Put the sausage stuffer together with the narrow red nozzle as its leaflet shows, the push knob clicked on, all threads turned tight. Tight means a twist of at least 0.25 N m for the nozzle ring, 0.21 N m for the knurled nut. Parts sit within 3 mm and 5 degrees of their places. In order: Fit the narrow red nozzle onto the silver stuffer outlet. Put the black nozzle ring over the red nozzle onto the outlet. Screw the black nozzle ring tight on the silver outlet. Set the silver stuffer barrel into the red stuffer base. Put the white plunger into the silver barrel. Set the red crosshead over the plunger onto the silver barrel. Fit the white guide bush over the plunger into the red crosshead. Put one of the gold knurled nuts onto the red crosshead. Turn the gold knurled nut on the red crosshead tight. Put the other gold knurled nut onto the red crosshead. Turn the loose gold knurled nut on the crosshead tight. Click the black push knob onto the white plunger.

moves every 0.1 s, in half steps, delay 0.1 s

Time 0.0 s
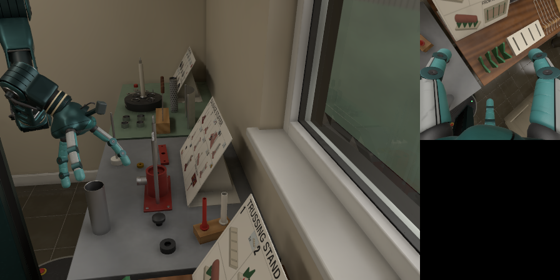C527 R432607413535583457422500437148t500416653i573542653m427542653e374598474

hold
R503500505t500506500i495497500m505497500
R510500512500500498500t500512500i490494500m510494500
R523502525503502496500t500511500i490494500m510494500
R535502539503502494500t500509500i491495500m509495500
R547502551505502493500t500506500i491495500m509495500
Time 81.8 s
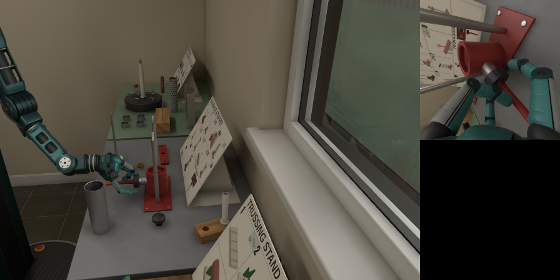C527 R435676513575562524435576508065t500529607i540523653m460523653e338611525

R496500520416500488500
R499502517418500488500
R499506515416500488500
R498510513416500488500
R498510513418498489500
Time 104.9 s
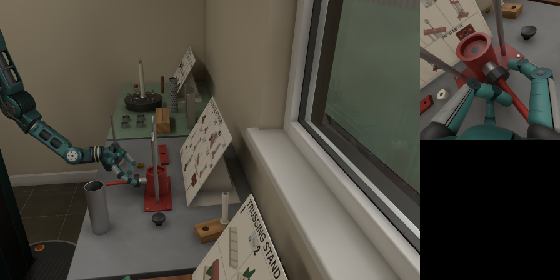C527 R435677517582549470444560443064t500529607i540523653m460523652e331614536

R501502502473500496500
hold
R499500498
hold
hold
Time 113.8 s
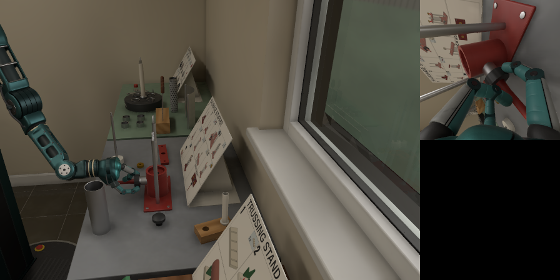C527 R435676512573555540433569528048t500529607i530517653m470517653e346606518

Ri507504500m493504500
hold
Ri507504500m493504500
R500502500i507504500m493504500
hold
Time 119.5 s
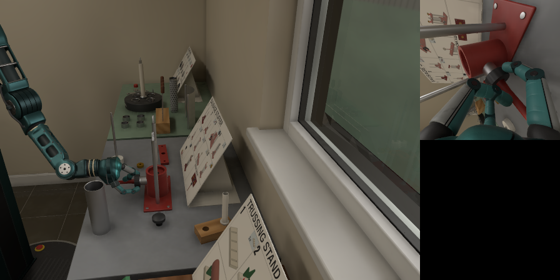C527 R436676512573556539433569528052t500529607i532518653m468518653e345606519

Ri507504500m493504500
hold
hold
Rm499501499
hold
hold
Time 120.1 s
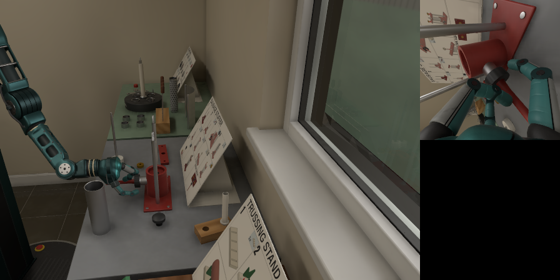C527 R436676512573556539433569528064t500529607i540523653m460523653e345607519

R501498502489500499500
R500498506473500496500
R498498511451500493500
R498496513434500491500
R498496518423500490500
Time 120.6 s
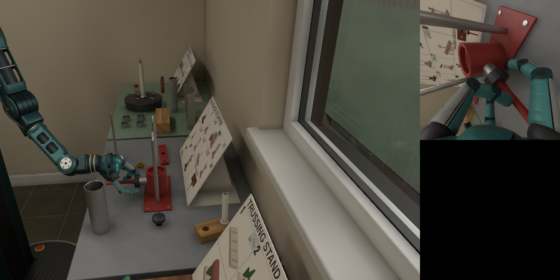C527 R436676513574560529434574514065t500529607i540523653m460523652e339610524

R498498518420500489500
R498502518420500489500
R499504515422500488500
R498506511435500490500
R498506507454500494500
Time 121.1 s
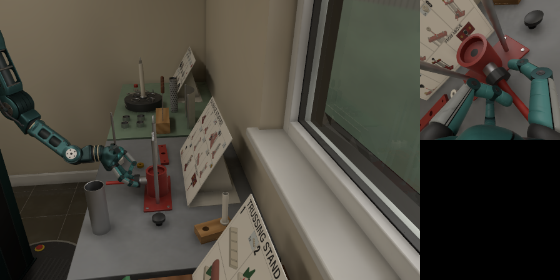C527 R435676516580557482442569457065t500529607i540523653m460523652e330614534

R499502503476500498500
R500498500491500499500
R500500500
hold
hold
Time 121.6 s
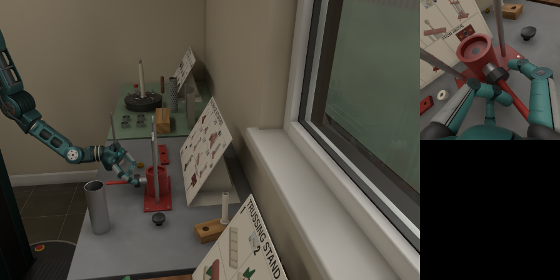C527 R435676517581552473443563447065t500529607i540523653m460523652e330614536

R500500500i492495500m508495500
Ri488493500m511493501
Ri488493500m511493501
Ri489494500m511494500
Ri489494499m508495499
Ri487492498m512493498
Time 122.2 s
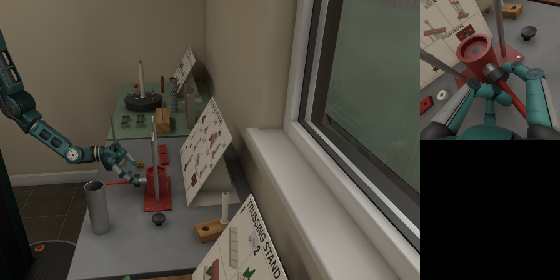C527 R435676517581552473443563447049t500529607i530517654m470517654e330614535

Ri487493497
hold
hold
R504500499513500500500
R503498495526500502500
R504496492542500505500
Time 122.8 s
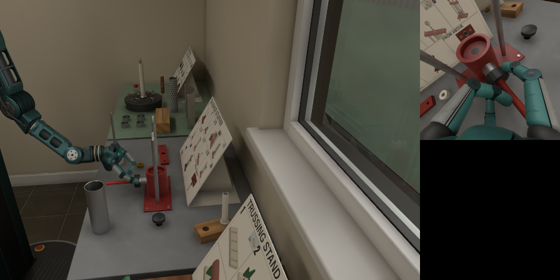C527 R435676516581552475443564449048t500529607i529517655m471517655e330614535

R505496490555500507500
R504496488562500509500
R504498486564500508500
R504500486564500508500
R504500488564500508500
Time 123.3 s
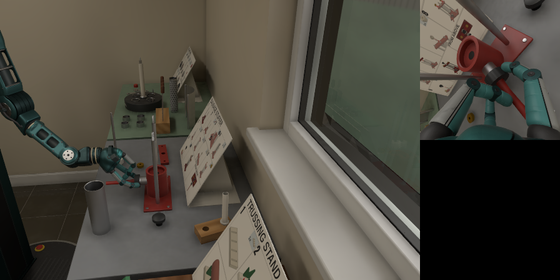C527 R435676514578563506438577487048t500529607i529517655m470517655e331614532

R504502488562500509500
R504504488559500507500
R504504492551500506500
R503502497540500506500
R503502501522500503500
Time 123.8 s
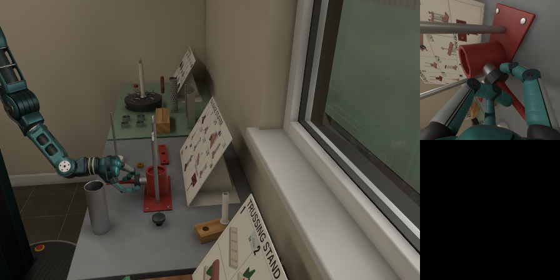C527 R435676512574558535433571523048t500529607i526515653m468519656e342609521

R501500504
hold
hold
hold
Ri513507501m489506500
Rm485509500
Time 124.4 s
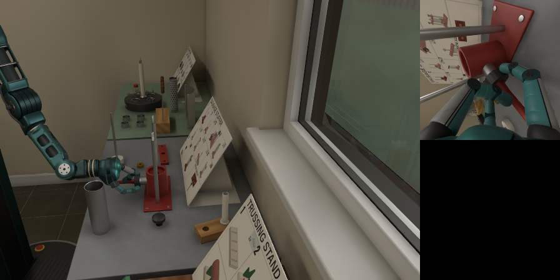C527 R436676511573556538433569527048t500529607i526515653m467519656e345606518

Ri513507501m484509500
Ri512507499m494504499
Ri507504499m502499498
Ri503502499
Rm504498498
